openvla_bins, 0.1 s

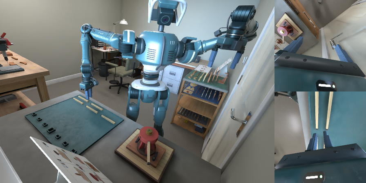R -349 37 922, -9 88 46, -32 41 -85, 21. L 402 -124 606, -10 88 46, 99 4 15, 110. Base. Camera 575, 10 -88 -46

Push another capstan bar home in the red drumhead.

115 127 142 126 141 134 50 128 128 128 128 128 128 255 128 128 128
